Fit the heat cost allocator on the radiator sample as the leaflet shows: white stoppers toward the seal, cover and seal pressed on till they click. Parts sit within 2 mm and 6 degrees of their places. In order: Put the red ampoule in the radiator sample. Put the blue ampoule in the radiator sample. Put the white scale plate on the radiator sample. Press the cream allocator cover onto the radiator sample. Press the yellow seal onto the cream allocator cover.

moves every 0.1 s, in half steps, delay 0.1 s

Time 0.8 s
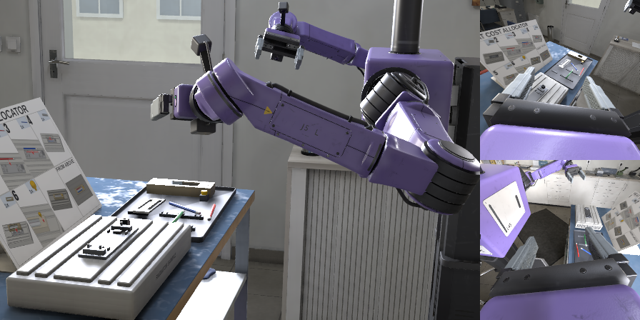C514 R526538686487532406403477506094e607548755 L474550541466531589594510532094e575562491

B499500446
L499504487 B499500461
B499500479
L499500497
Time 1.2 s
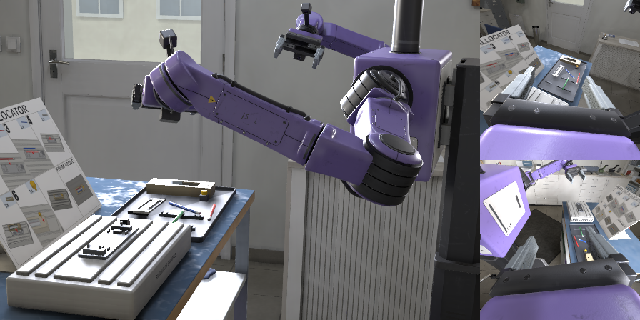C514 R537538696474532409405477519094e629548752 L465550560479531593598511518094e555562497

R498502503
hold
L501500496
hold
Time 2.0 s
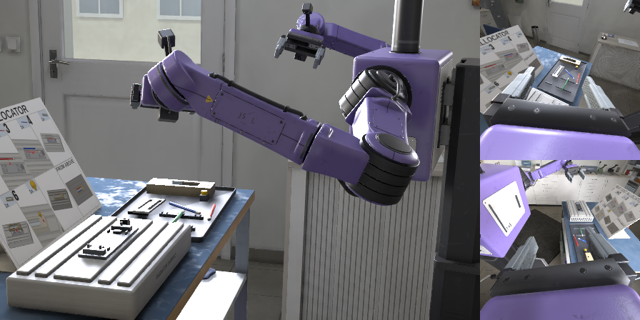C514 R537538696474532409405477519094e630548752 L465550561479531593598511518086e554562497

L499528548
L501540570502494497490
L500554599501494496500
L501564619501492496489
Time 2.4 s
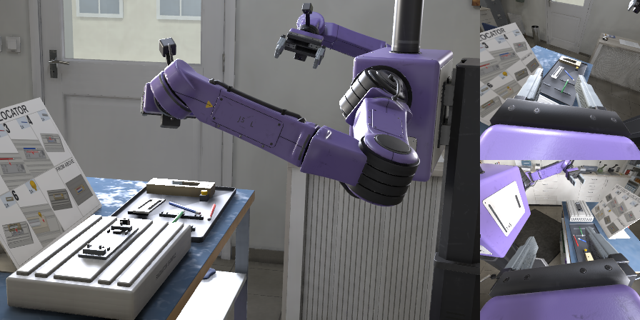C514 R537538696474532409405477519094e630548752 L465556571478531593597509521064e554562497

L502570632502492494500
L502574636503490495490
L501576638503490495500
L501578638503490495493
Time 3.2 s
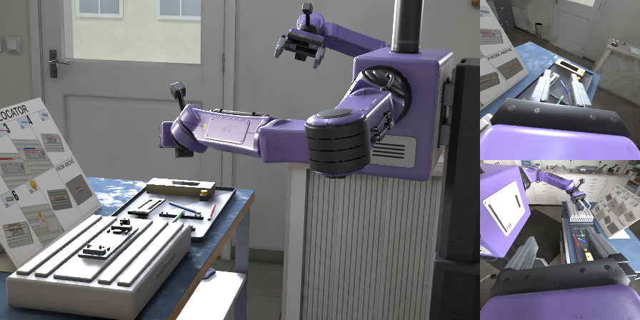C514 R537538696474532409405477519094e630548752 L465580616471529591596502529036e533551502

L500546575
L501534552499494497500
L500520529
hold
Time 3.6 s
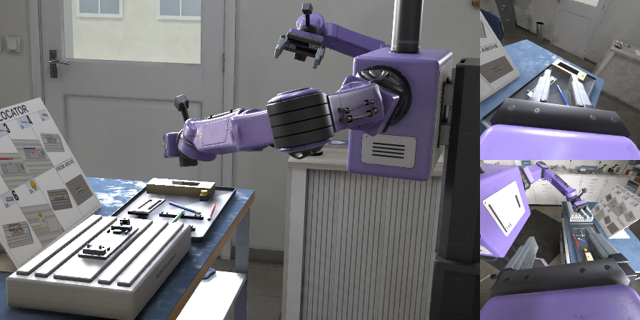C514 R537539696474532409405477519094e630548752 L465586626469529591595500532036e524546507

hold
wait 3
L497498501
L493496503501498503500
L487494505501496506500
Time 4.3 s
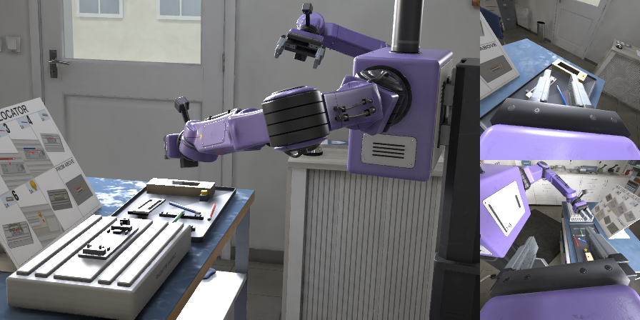C514 R537538696474532409405477519094e630548752 L465586627469530590594500533036e522546508

L483494508500492507500
L477496509499490509500
L473500508495486511500e481490514
Re500498500 L468508508490486510500e480494515
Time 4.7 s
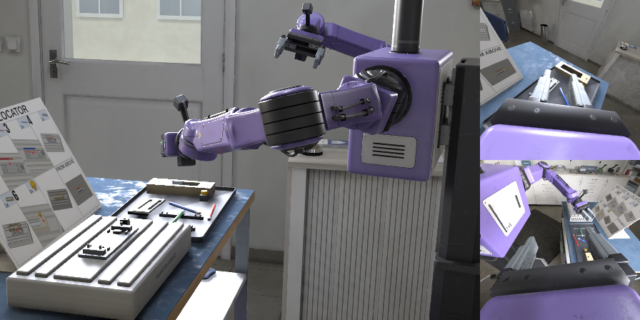C514 R537538696474532409405477519094e630548752 L462585629464528589593504537036e520545510

L469516506484484509500e478494519
L472528505478486504500e476498518
L481542504472488503500e474498524
L492552504465494498500e473498525
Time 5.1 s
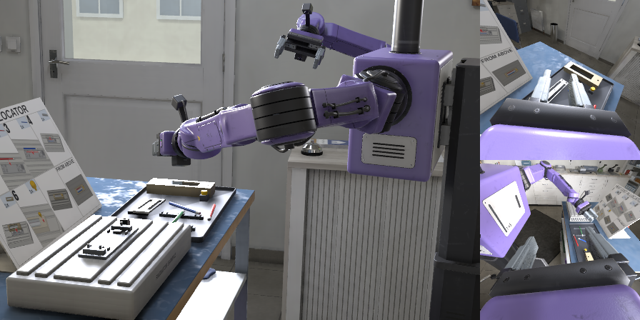C514 R537539696474532409405478519094e631548752 L457587630456532584589511543036e517545512

L507562504460500495500e473500525
L524568504456508490500e474500524
L540572505456516487500e474502528
L558570508458524484500e476502525
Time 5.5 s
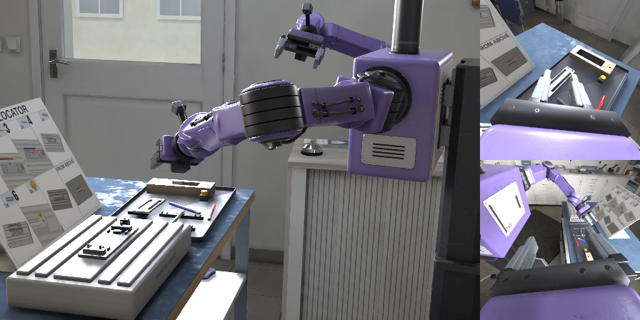C514 R537538696474532409405477519094e631548752 L458598631457553573590518540036e511545517

L571566509461532479500e477502523
L581554512467538478500e479500524
L584544511472540476500e481500521
L584532511479540478500e482500524
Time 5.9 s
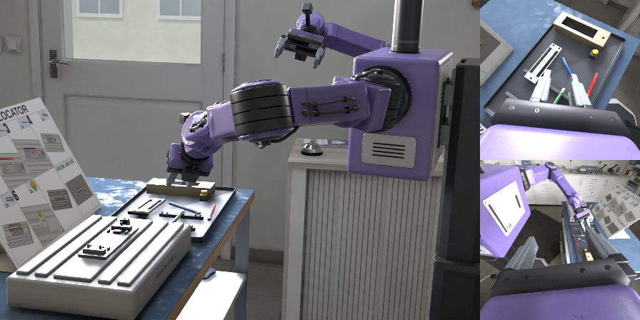C514 R537538696474532409405477519094e631548752 L467608632473570566596515523036e509545520

L578522509485536480500e486500517
L568514510489532481500e487502515
L553508507493526486500
L537504506497518491500
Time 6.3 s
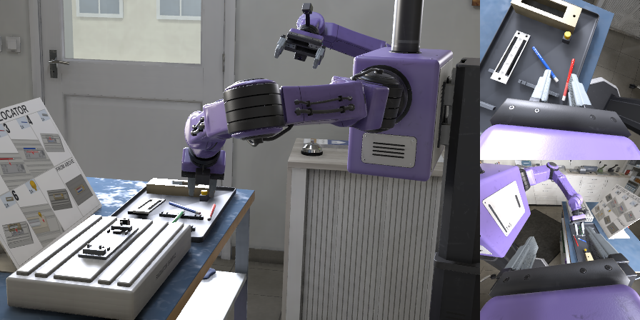C514 R537538696474532409405477519094e631548752 L481613634496579561600505501036e506545523

L521502502499510494500
hold
hold
hold
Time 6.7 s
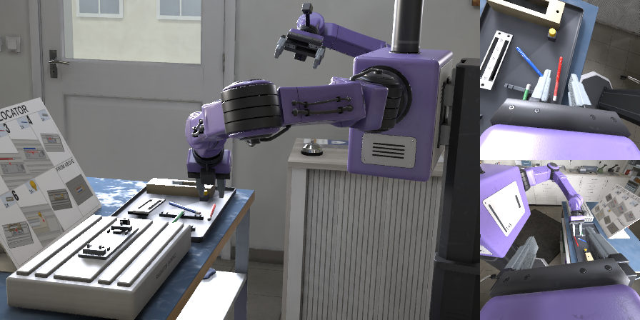C514 R537538696474532409405477519094e631548752 L486613634504580560600500493036e505545524

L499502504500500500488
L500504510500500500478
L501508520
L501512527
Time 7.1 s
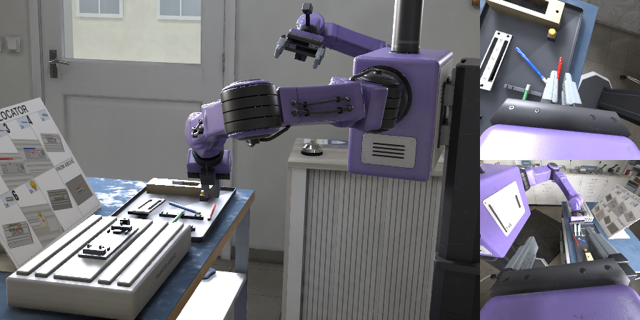C514 R537538696474532409405477519094e631548752 L486614635504580560600500493014e505545525

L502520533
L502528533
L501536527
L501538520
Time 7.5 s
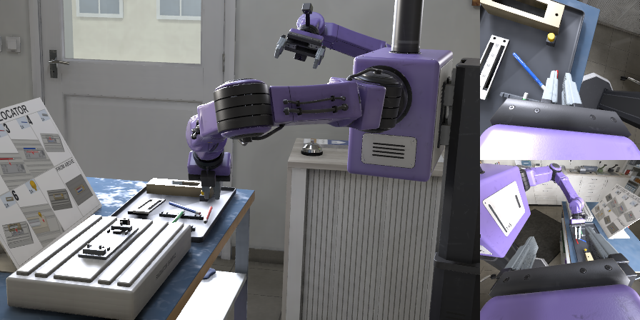C514 R537538696474532409405477519094e631548752 L486617640504580560600500493014e501546529

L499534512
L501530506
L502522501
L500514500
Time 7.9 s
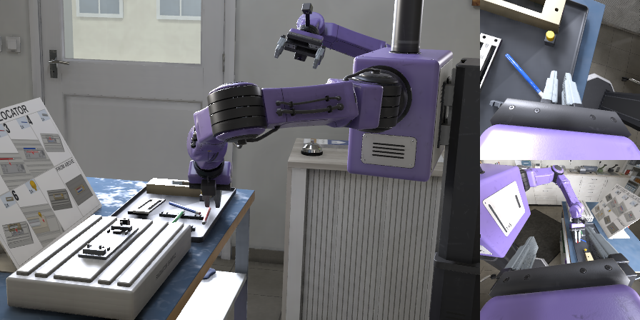C514 R537538696474532409405477519094e631548752 L486623643504580560600500493014e499548533

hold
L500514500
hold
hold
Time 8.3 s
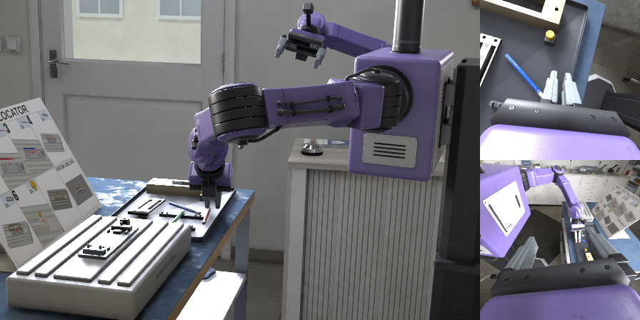C514 R537538696474532409405477519094e631548752 L486623643504579561600501493014e499548533

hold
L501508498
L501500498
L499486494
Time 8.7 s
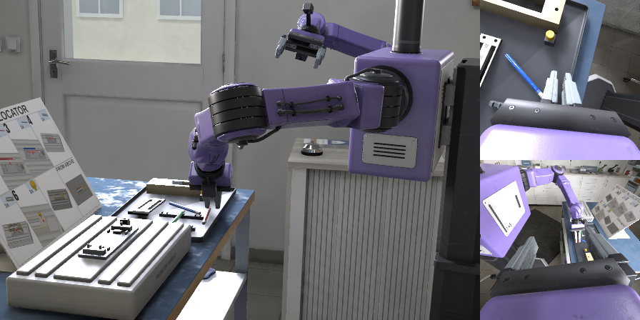C514 R537538696474532409405477519094e631548752 L486623643504579561600501493014e499548533

L497472486498502499500
L491462470
L488460453500504500510
L484468441
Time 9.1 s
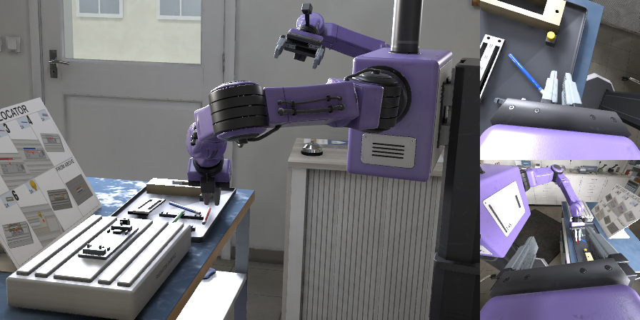C514 R537538696474532409405477519094e631548752 L485619640504580560600500492014e502546529

L482476437500504500520
L485486447
L490492462
L496496478
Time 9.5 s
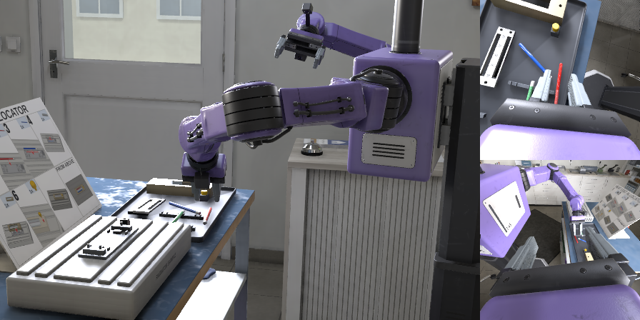C514 R537538696474532409405477519094e631548752 L483615631505580560600501490036e507546522

hold
hold
hold
L501506503498500499478
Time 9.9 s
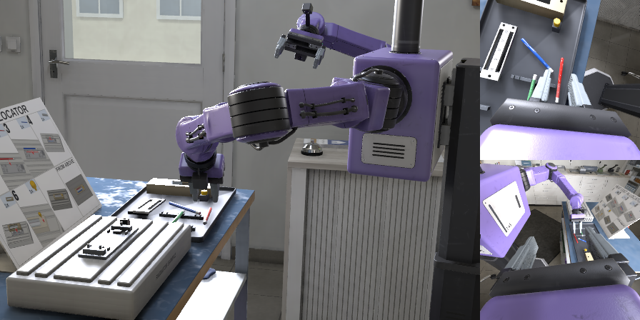C514 R537538696474532409405477519094e631548752 L482614628506580560599500490036e508546520

L503512509498498499500
L505526513
L508538517500496500500
L507544512
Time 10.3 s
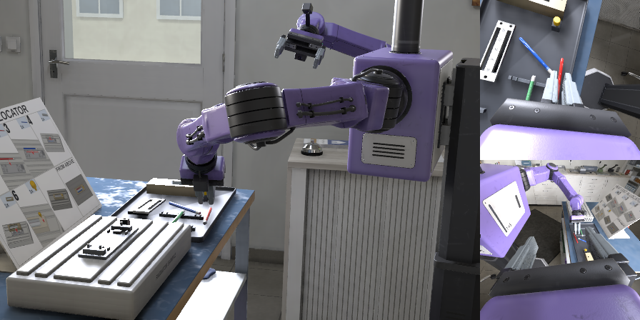C514 R537538696474532409405477519094e631548752 L483618630505580559600500491014e506547522

L506544506
L502534501
L500522500
hold
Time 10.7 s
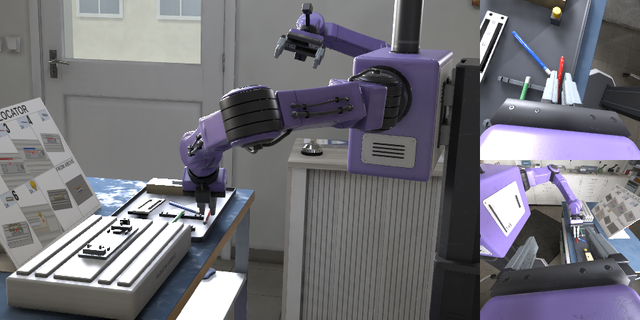C514 R537538696474532409405477519094e631548752 L483624631505580560600500492014e505548524

L500504500
hold
hold
L500500500500500500486
hold
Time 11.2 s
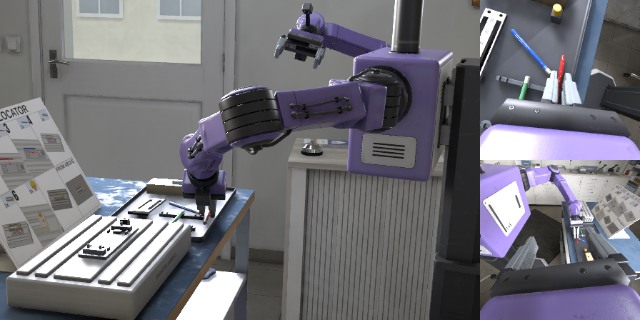C514 R537538696474532409405477519094e631548752 L483624631505580560600500492014e505549524

hold
hold
hold
hold
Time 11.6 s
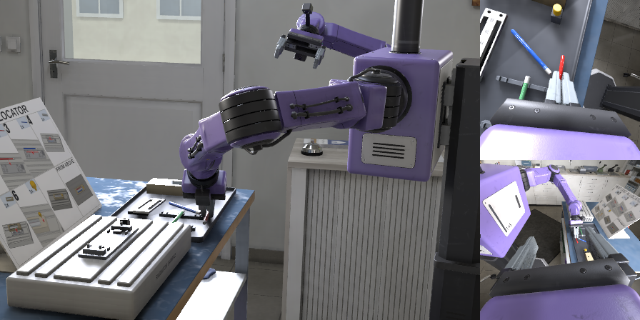C514 R537538696474532409405477519094e631548752 L483624631505580560600500492006e505549524

L500494500
L500486500
L498472499500498500500
L496456495500494500500
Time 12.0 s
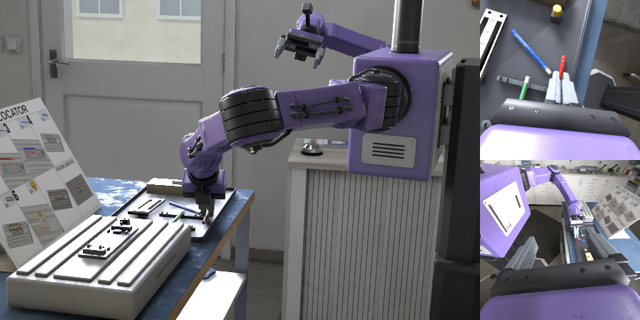C514 R537538696474532409405477519094e631548752 L483623631505580560600500492006e505548524

L492434487500488500500
L486418481500480500500
L478410468500466500500
L470412458500454500500
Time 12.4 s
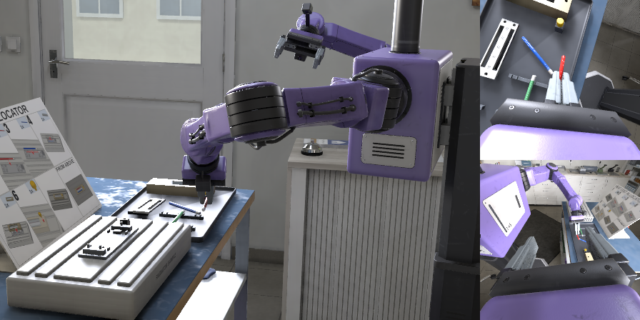C514 R537538696474532409405477519094e631548752 L482612629500580560600500500006e510544519

L462426445500442500500
L456444436500434500500
L450466428500426500500
L446484422500422500500
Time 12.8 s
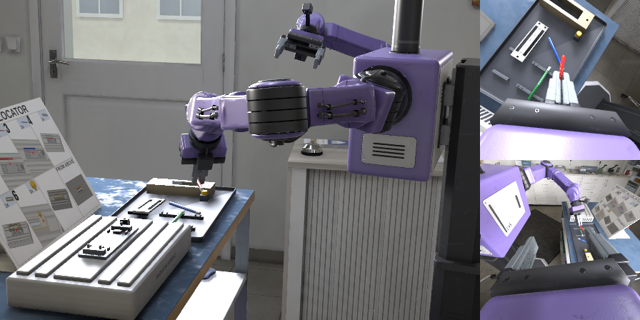C514 R537538696474532409405477519094e631548752 L476601621483580558596500528006e516543512

L447494418500418500500
L448500416500418500500
L447500414500416500500
L447500414497416501500
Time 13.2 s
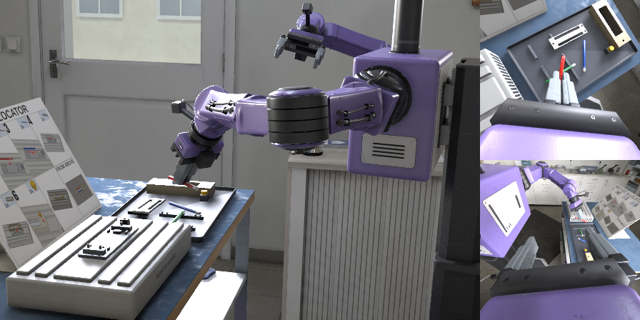C514 R537538696474532409405477519094e631548752 L467599606457580542570499572006e525546506

L449500412497416501500
L451500411497416501500
L454502411499416502500
L455502409499416502500
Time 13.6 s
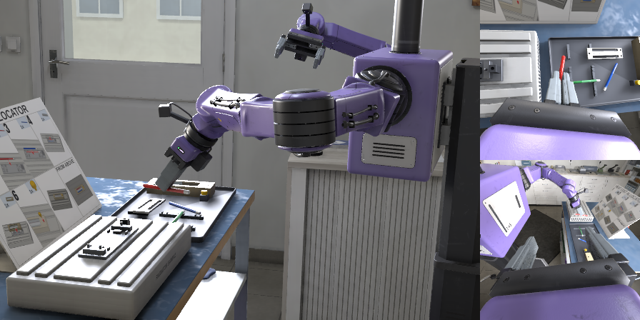C514 R537538696474532409405477519094e631548752 L460599593444580521535500594006e525546506

L457502410498416499500
L457500410498418499500
L459500411498418499500e468492522
L461502411497416501500
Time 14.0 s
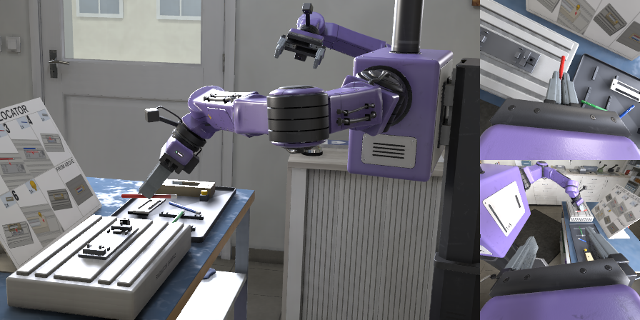C514 R537538696474532409405477519094e631548752 L452599578441580493487499599006e522545508

L463502412498416499500
L465502413498416499500
L465500413498418499500
L466502414498418499500
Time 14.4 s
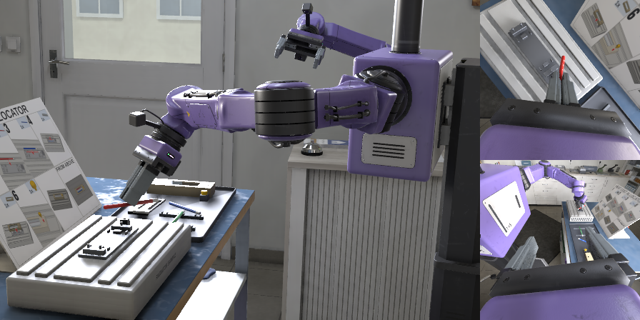C514 R537538696474532409405477519094e631548752 L446599563451580466443499582006e517543512

L468508418498420499500
L472516423498424499500
L477524434497434501500
L481526446499446502500
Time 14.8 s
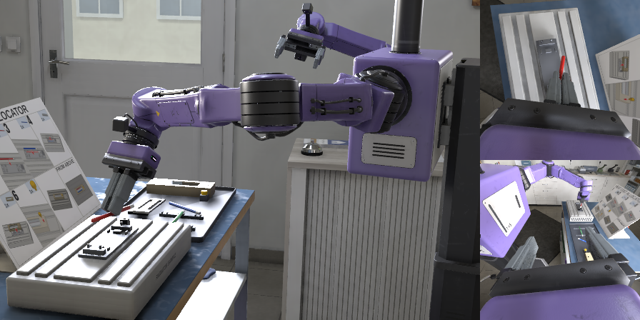C514 R537538696474532409405477519094e631548752 L441600550472580448412500547006e511541517

L486524464499462502500
L491522477500474500500
L496514488
L499508494
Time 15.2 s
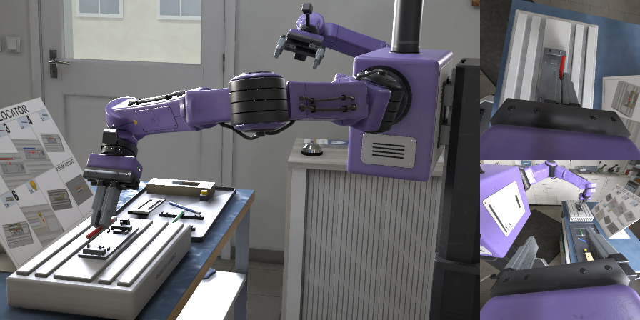C514 R537538696474532409405477519094e631548752 L438604542486580441403500523006e508542521

hold
hold
L501502498
L503504499500498500500
L504508498
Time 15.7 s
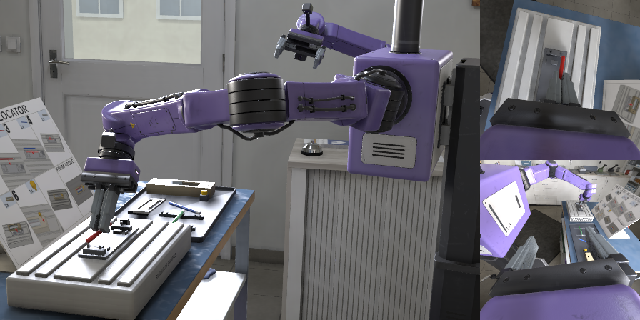C514 R537538696474532409405477519094e631548752 L438605541488580441402500520006e507542522

L506512499502496501500
L504514498
L503514499
L500510500
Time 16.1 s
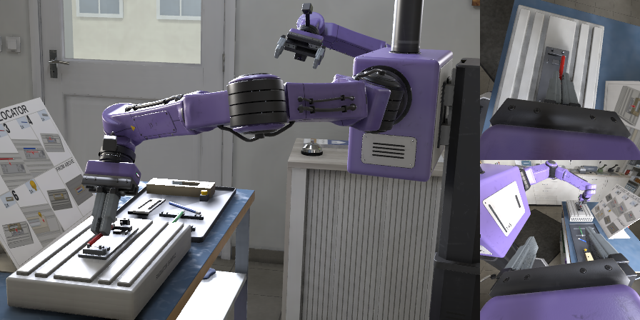C514 R537538696474532409405477519094e631548752 L438607541489580441402500518006e507543521

L500508500
hold
hold
hold
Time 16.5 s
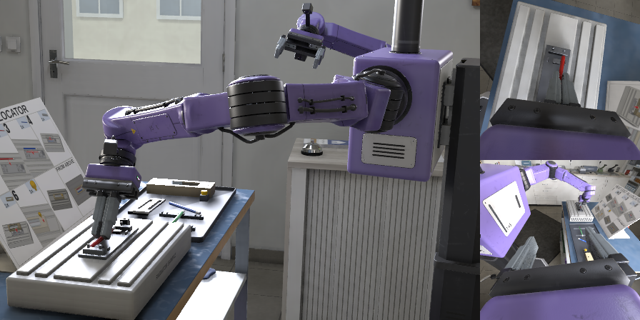C514 R537538696474532409405477519094e631548752 L439608541489580441402500518006e507543521

hold
L500500500500500500510
L500500500500500500508
hold
hold
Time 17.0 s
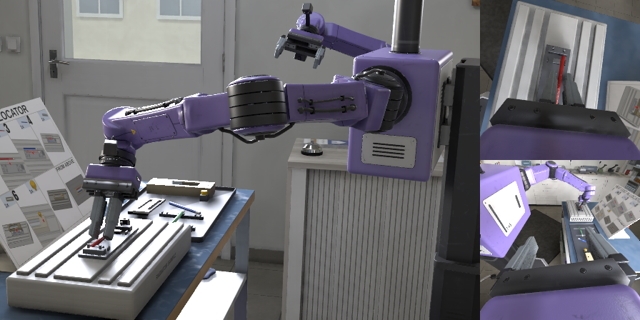C514 R537538696474532409405477519094e631548752 L438608541489580441402500519014e507543521

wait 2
L500494500
L500486500
L501472506500504500500
L504460515500510500500
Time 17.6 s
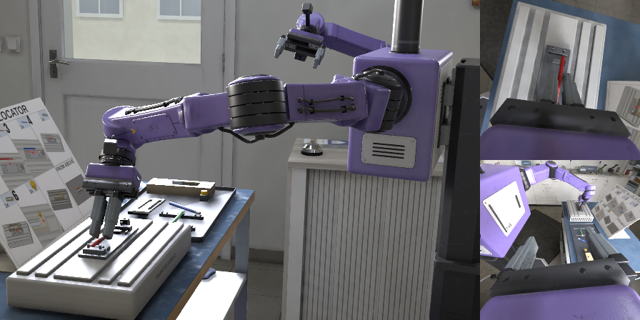C514 R537538696474532409405477519094e631548752 L438608541489580441402500518014e507543521

L509452533498522499500
L513450552498534499500
L519458576498548499500
L525470594500560500503
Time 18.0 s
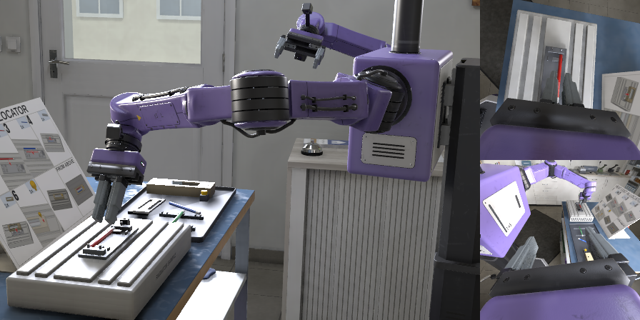C514 R537538696474532409405477519094e631548752 L440600547481580443405500532014e509540520

L530484612500570500500
L532492621500576500503e501502498
L535498627500580500500e497506505
L536500628500580500503e495508504
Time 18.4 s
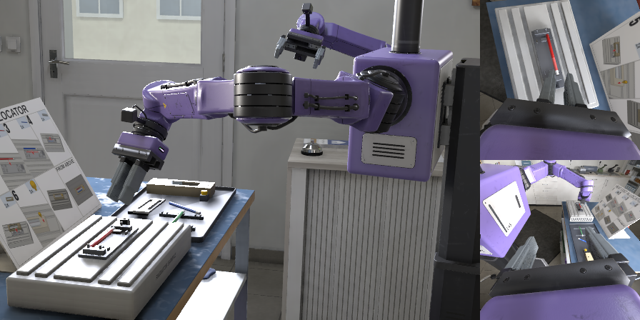C514 R537538696474532409405477519094e631548752 L445596565460580455425500566020e509539520

L537502631500580500500
L537500631500580500500
L538502632502582501500
L540500633502582501505
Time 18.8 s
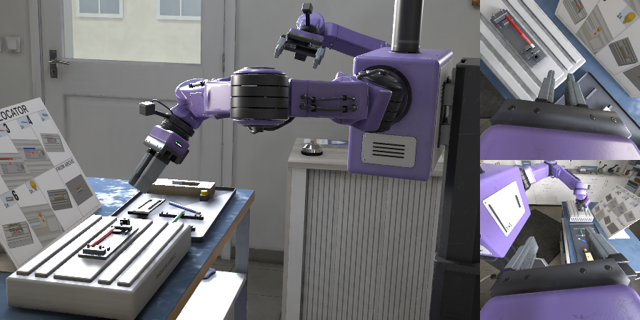C514 R537538696474532409405477519094e631548752 L450596584445580473457501590023e508540521

L543502633502582501500
L544502634502582501503
L544504634503580499500
L545508630501578498500
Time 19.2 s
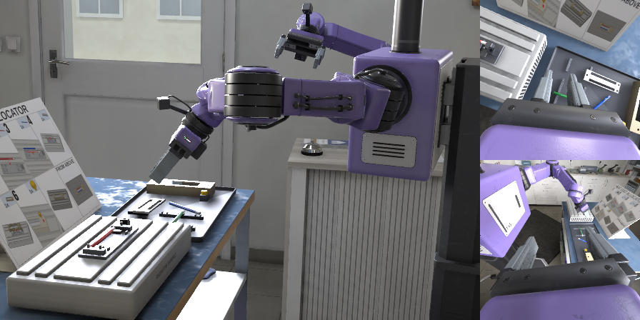C514 R537538696474532409405477519094e631548752 L457597609439579505509501600031e504539526

L543518621501574498500
L540532609502568501505
L535550594503558499500
L531566579503550499500e479534534
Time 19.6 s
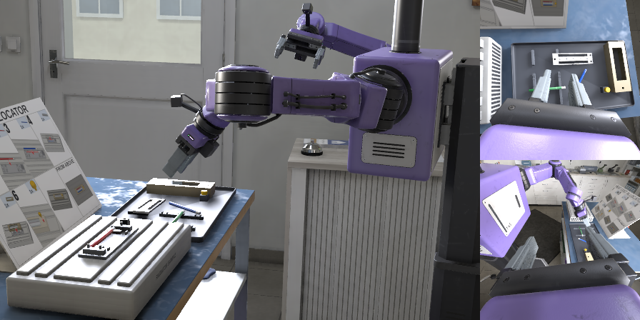C514 R537538696474532409405477519094e631548752 L464600629446579529548501588036e500541532

L525570563503538499500e483540529
L518566548503530499500
L514552533502522501500
L507536522500514500500
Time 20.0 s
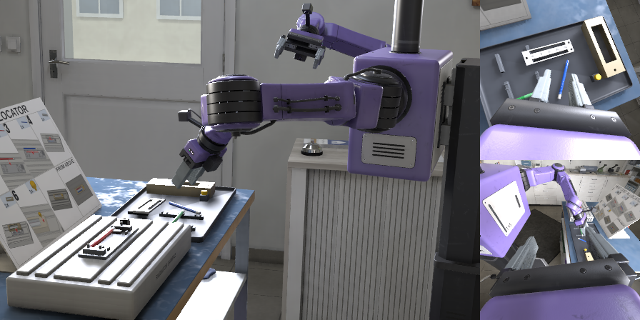C514 R537539696474532409405477519094e630548752 L468610639453579540565500576036e498545536

L505520511500508500500
L502510504
hold
hold
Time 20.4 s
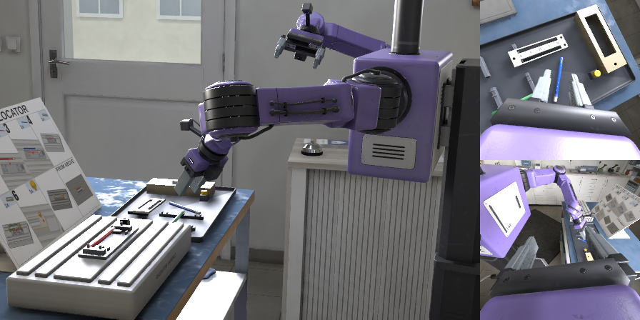C514 R537538696474532409405477519094e630548752 L469614642456579543570500572036e497548538

hold
L495504504500500500485
L492512509
L488524514
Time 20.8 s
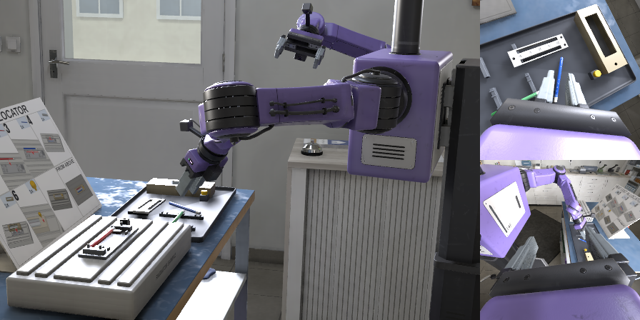C514 R537538696474532409405477519094e630548752 L469615642456579543570500572021e497548538

L488536514
L490542510
L494542506502500501500
L498534503
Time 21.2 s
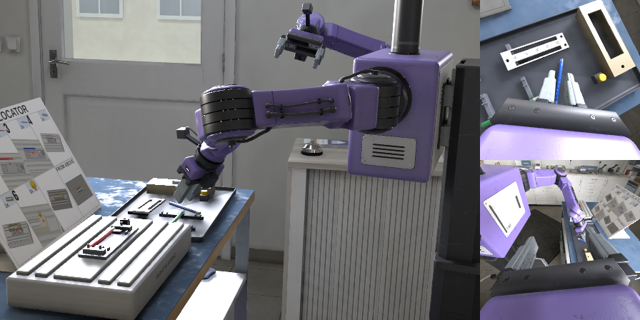C514 R537538696474532409405477519094e630548752 L467621644456579543570500572021e495551542

L500522500
L500510500
hold
hold
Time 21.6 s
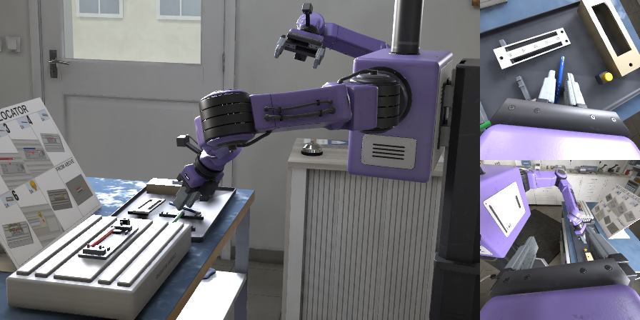C514 R537538696474532409405477519094e630548752 L467624644456579543570500572021e495552542

hold
L500500500500500500479
hold
hold
hold
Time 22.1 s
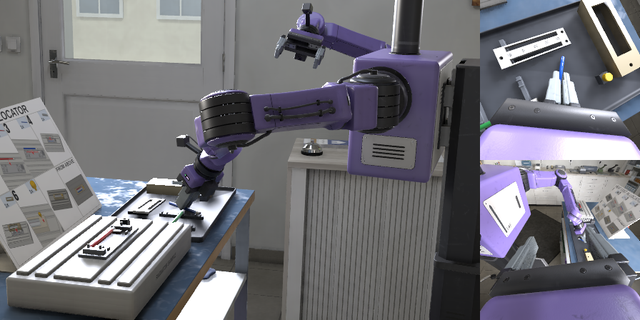C514 R537538696474532409405477519094e630548752 L467624644456579543570500572007e495552542

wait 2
L500494500
L498486499
L499472497500498500500
L497456493500496500500
L497436486500492500500
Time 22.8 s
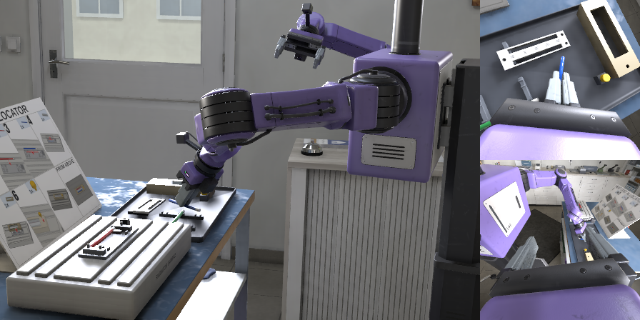C514 R537538696474532409405477519094e630548752 L467621644455579543569500572007e496550541

L492418476500486500500
L488408461500476500500
L482408442498466499500
L476422421498454499500
